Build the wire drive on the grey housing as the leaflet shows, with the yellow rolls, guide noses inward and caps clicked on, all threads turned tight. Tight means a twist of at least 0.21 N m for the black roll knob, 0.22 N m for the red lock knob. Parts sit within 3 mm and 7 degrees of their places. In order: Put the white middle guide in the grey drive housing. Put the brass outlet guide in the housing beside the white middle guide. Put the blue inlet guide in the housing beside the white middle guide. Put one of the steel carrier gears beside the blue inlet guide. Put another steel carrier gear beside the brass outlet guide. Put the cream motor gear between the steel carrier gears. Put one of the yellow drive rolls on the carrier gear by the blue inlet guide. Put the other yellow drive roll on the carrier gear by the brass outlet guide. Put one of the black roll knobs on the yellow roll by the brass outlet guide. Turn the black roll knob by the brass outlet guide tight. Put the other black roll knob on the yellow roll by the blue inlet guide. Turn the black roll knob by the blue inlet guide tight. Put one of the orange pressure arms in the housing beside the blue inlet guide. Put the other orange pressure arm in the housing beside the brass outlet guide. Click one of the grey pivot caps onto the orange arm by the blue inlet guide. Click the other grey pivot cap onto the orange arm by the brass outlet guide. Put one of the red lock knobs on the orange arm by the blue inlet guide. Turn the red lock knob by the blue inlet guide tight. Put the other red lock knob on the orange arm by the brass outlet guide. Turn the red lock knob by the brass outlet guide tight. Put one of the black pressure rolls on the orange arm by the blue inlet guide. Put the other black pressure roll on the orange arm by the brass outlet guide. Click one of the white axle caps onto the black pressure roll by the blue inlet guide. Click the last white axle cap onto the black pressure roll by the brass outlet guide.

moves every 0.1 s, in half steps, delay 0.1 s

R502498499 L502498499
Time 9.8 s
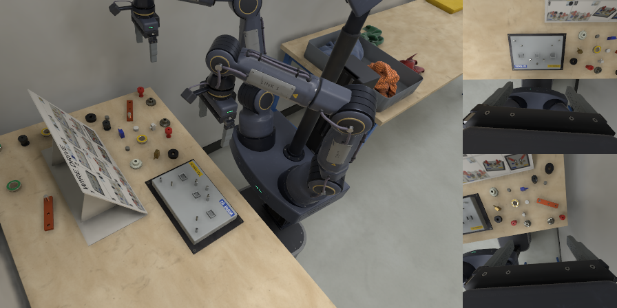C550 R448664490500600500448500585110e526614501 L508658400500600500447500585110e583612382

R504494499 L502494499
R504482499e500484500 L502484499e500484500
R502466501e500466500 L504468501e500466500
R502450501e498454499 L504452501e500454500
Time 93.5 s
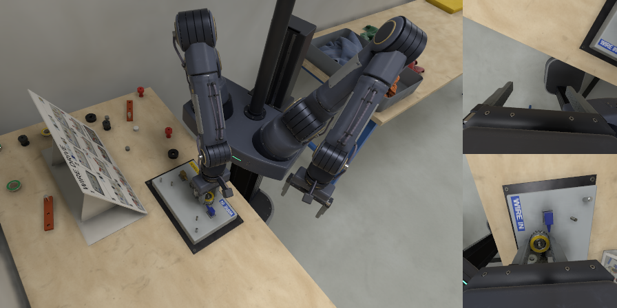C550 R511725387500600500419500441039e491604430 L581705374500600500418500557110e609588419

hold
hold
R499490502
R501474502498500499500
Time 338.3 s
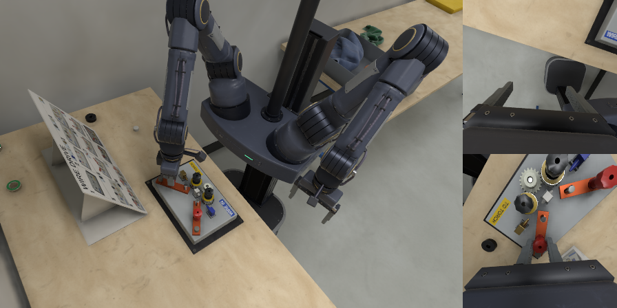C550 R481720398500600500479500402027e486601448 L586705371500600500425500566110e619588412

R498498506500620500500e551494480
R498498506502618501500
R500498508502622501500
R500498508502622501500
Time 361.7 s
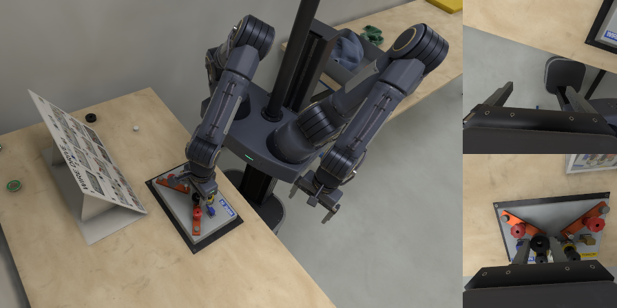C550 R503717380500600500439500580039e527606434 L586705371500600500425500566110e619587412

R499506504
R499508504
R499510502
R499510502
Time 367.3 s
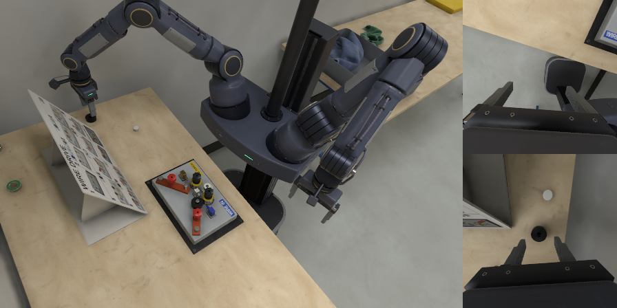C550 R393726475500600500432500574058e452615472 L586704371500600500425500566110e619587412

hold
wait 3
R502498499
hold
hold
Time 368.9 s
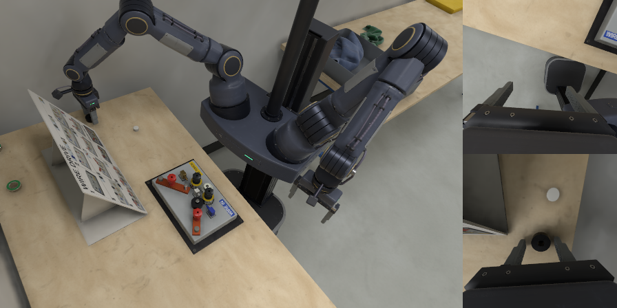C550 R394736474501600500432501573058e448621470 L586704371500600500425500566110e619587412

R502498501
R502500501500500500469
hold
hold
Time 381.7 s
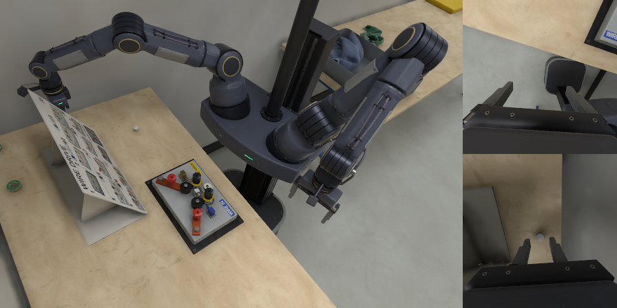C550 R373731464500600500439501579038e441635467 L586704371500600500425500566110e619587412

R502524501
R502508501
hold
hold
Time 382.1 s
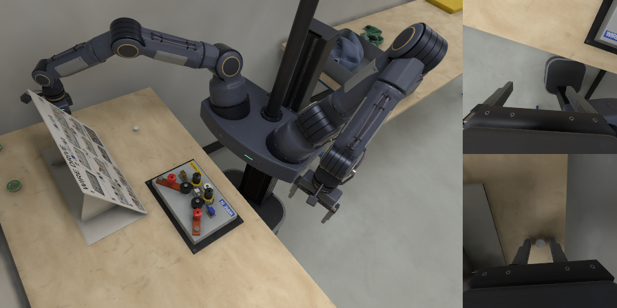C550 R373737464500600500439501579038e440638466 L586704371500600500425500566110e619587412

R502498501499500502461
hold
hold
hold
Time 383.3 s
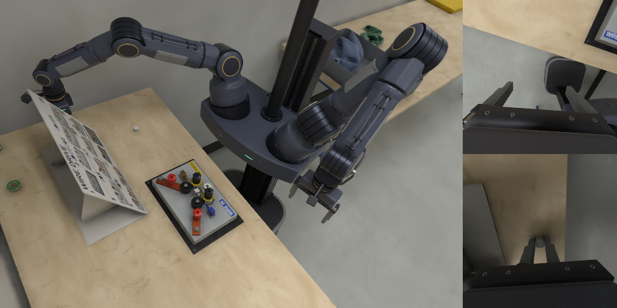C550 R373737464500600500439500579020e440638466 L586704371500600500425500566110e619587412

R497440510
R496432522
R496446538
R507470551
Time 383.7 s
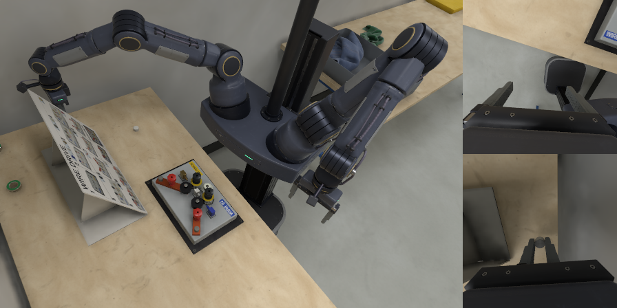C550 R372725466499600499439500579020e442632467 L586704371500600500425500566110e619587412

R544486545501500498500
R584484526
R614482492
R625480466
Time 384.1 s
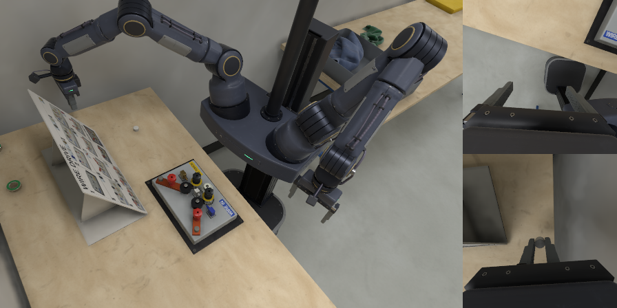C550 R383722474500600499439501579020e447622470 L586704371500600500425500566110e619587412

R619482438e575430468
R613482422
R612482411
R610482411
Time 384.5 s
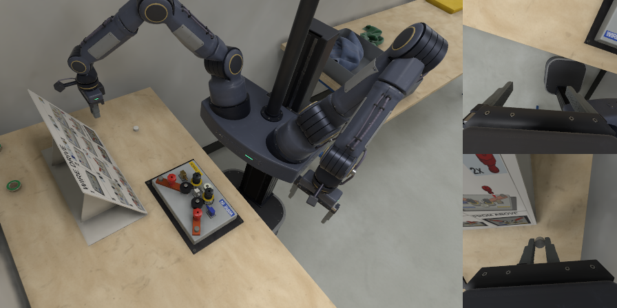C550 R407718460500600500439500579020e461607465 L586704371500600500425500566110e618587412

R609482415
R608482412e577470464
R607482414
R607484416
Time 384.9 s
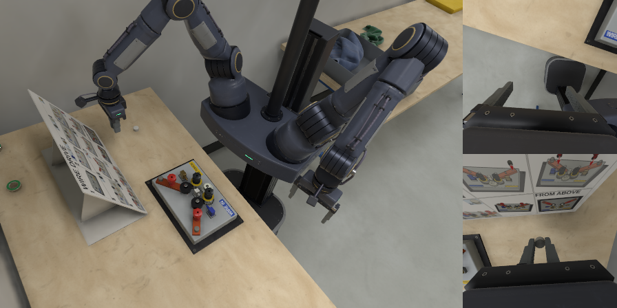C550 R429715442500600500439500579020e477599459 L586705371500600500425500566110e618587412

R607482414
R607482416
R610482413
R607484416e578498469
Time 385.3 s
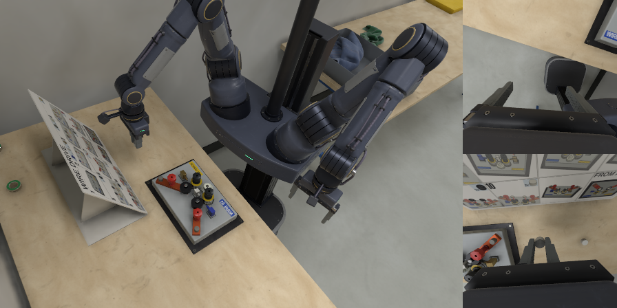C550 R451711424500600500439500579020e493595453 L586705371500600500425500566110e619587412

R607484414e580504469
R605484416
R605484416
R607482416501502498500
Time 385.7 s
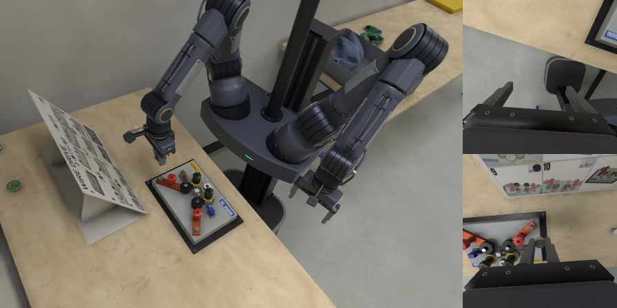C550 R473708405500600500439500579020e509595447 L586705371500600500425500566110e619587412

R607482416
R605484416
R591498429e557528473
R578514440
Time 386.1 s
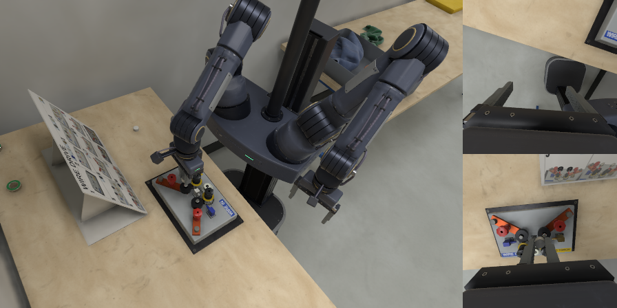C550 R494705388500600501440500580020e523598442 L586705371500600500425500566110e618587412

R549540463
R523556483
R507554496
R502536501
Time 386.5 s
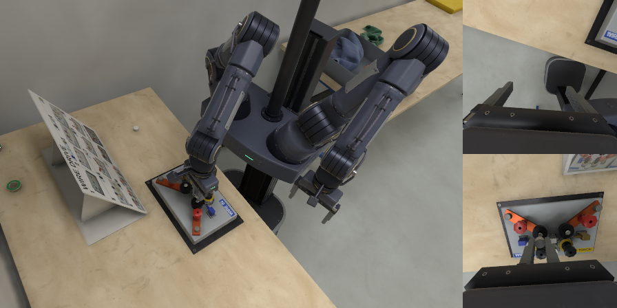C550 R503714380501600501440500580020e529605436 L586705371500600500425500566110e619587412

R499514502
R499504504
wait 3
R497498503
hold
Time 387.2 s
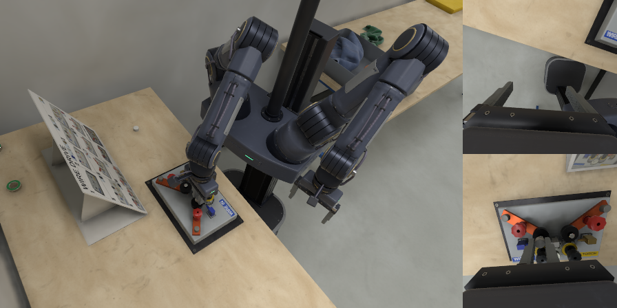C550 R503717380501600500440500580020e529607433 L586705371500600500425500566110e619587412

R497498505
hold
hold
R499500502
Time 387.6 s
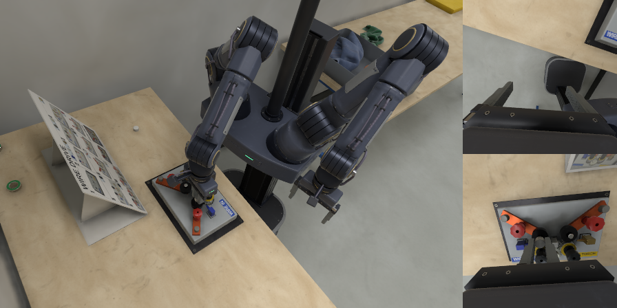C550 R503717381501600500440500580020e529607433 L586705371500600500425500566110e619587412

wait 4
R499500502
R499504502
R499506502
R499508504
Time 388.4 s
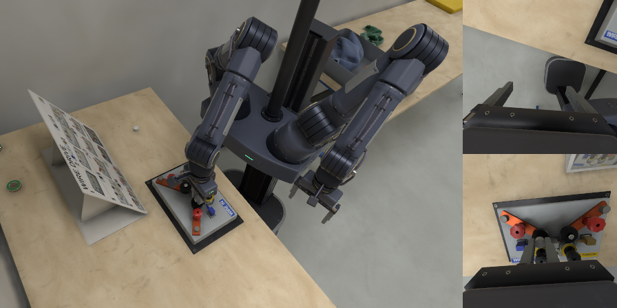C550 R503718380501600500440500580020e529607433 L586705371500600500425500566110e619587412

R499510504
R501510504
R501510502
R499508502
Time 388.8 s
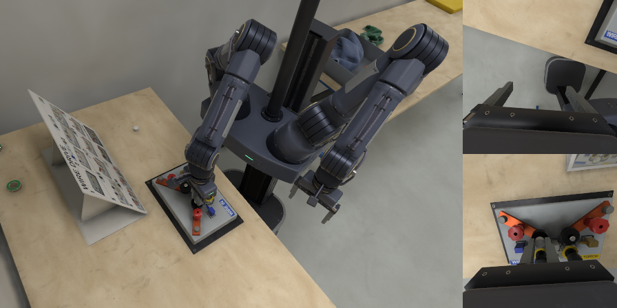C550 R503720381501600500440500580020e528608432 L586705371500600500425500566110e619587412

R499506502
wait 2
R499504502
R499508502
R499510502
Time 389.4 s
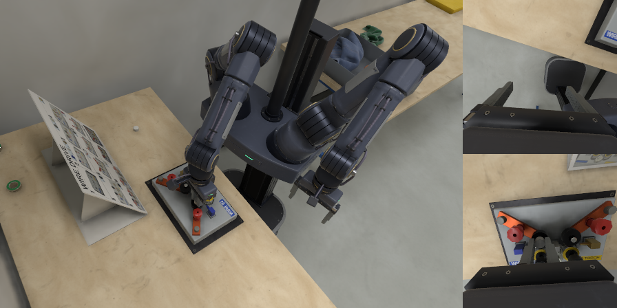C550 R503721380501600500440500580020e528609431 L586705371500600500425500566110e619587412

R499514504
hold
hold
R499506502
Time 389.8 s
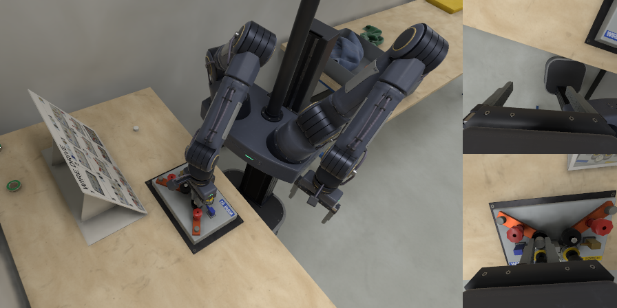C550 R503722380501600500440500580020e528609431 L586705371500600500425500566110e619587412

R499500502
R499498502
R499496502
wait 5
R499494502500500500510
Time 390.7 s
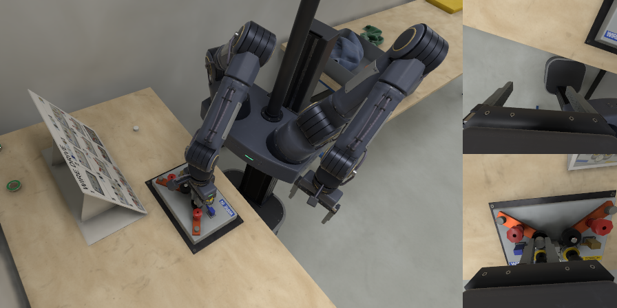C550 R503722380501600501440500580020e528609431 L586705371500600500425500566110e619587412

R499494502500500500509
hold
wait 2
R501500504
R501492504
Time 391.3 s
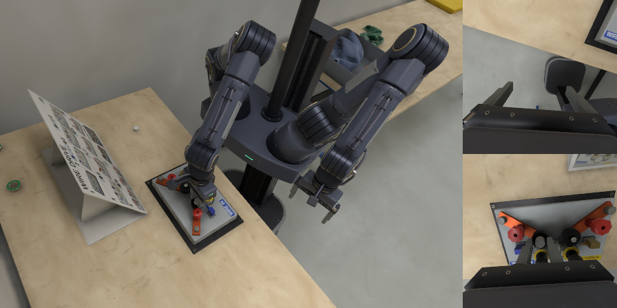C550 R502721380501600500440500580029e528609432 L586705371500600500425500566110e619587412

R501476504
R498452506
R495426511e509466537
R481426526500500500510
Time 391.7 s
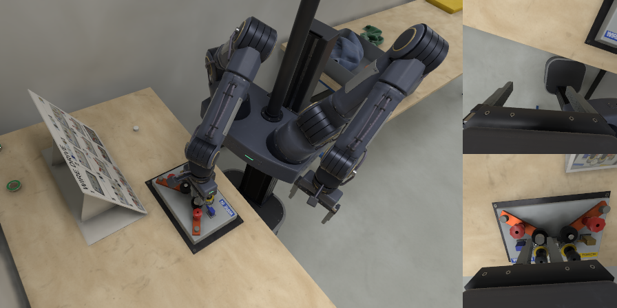C550 R503716381501600500440500580029e528606434 L586705371500600500425500566110e619587412

R462446550
R443478576500498500500
R427498597
R420510607
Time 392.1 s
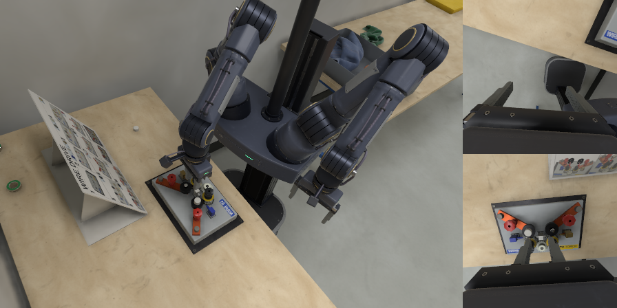C550 R496705389501600500440500580039e526598443 L586705371500600500425500566110e619587412

R420512607499500502500
R421512605e449478536
R421512605e447482536
R420512607500498500500e441484536
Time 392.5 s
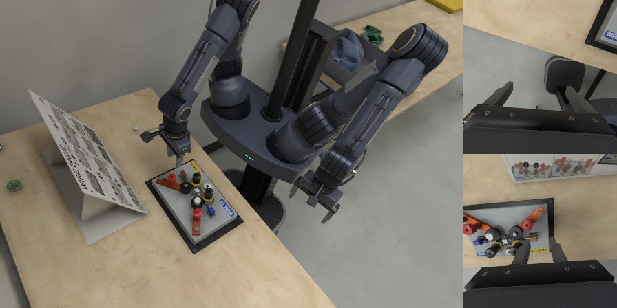C550 R480708411500600499439501579039e514592452 L586705371500600500425500566110e619587412

R420512607
R418512609
R420514607
R421512605
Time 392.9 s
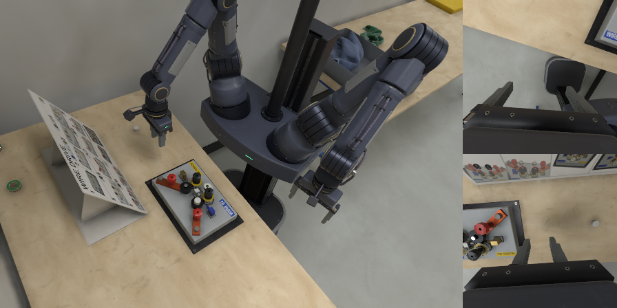C550 R463710433501600499438501579039e501589461 L586705371500600500425500566110e618587412

R421512605
R424516602501498502500
R427522597
R443534576
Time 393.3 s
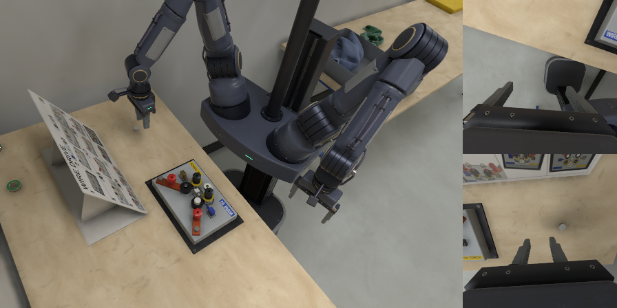C550 R447713454500600499438501578039e487590470 L586705371500600500425500566110e618587412

R462550550
R483552525
R495540511
R499522502
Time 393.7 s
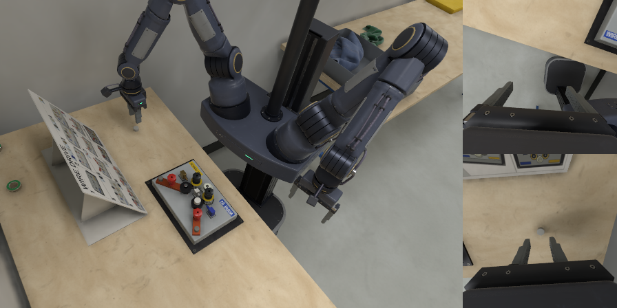C550 R438723466500600500438500578039e475595471 L586704371500600500425500566110e618587412

R502508501
hold
hold
hold
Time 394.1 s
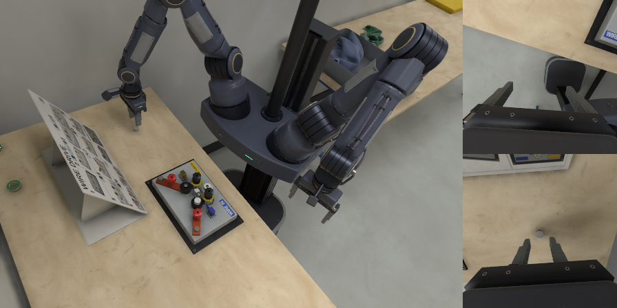C550 R438726466500600500438500578039e472597470 L586705371500600500425500566110e618587412

hold
hold
hold
R502498501
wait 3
R502512501
R502526501
R500542500
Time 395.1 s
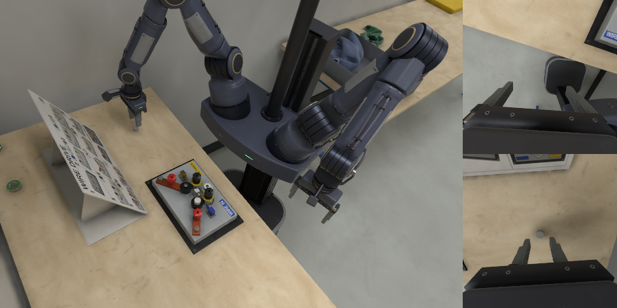C550 R438727466500600500438500578039e472597470 L586705371500600500425500566110e618587412

R500548500
R500542500
R502526501
R501510502
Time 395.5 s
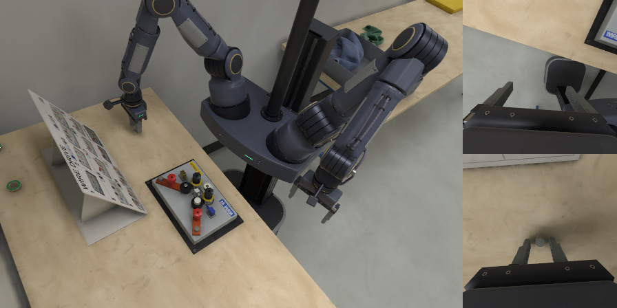C550 R438736465500600500438500578039e465603467 L586705371500600500425500566110e618587412

hold
hold
R500498500500500500461
hold
hold
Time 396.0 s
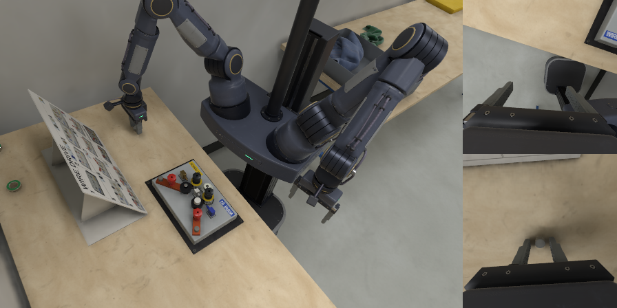C550 R438737465500600500438500578039e464604467 L586705371500600500425500566110e618587412

R501500502
hold
hold
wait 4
R502484501e514490495
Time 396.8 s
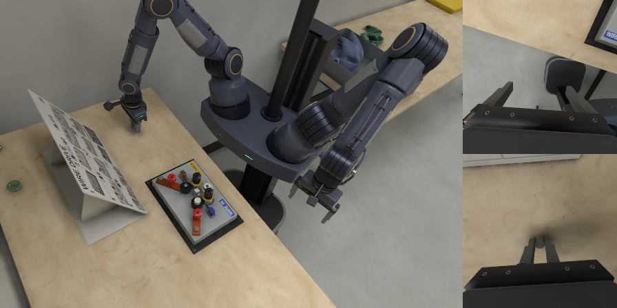C550 R438737465500600500438500578020e464604467 L586705371500600500425500566110e618587412

R504466499e530478497
R514442487
R526428472
R546434442
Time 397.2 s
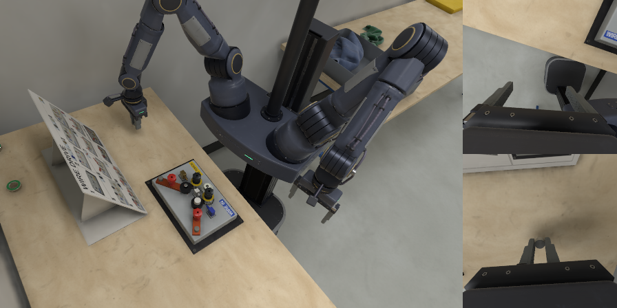C550 R439729464500600500438500578020e469600467 L586705371500600500425500566110e618587412

R565452418
R575464404501502498500
R580468401
R579470403
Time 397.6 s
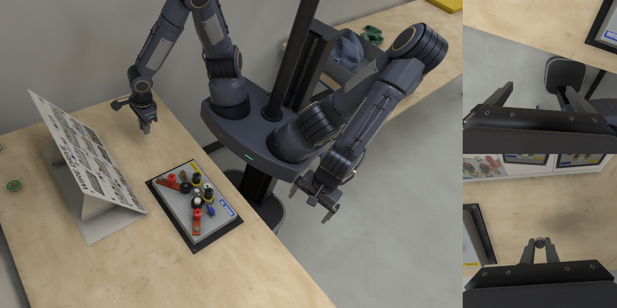C550 R452719447500600500438500579020e486593462 L586705371500600500425500566110e618587412

R579470405e583494466
R577470402
R577470402500502500500
R577470404
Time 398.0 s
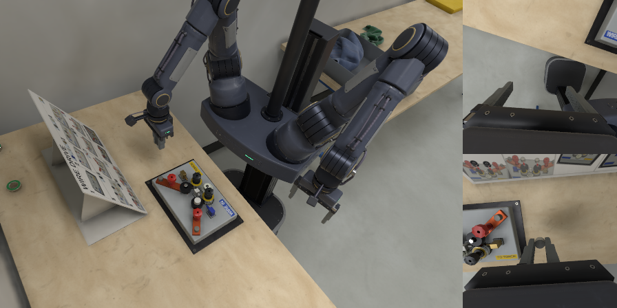C550 R468713426500600500439500579020e503591455 L586705371500600500425500566110e618587412

R579470405
R576472406498500499500
R573476410
R561492423498502499500e547522469
